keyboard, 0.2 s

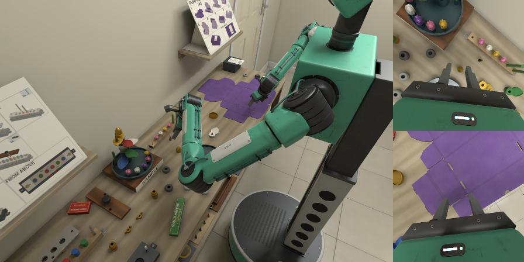R 348 894 1234, -24 91 35, 82 0 57, 50. L -109 828 885, -42 91 2, 5 0 100, 35. Base. Camera 975, 0 67 74, 100 0 0

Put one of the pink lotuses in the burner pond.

L> a30 f21 w31 q7
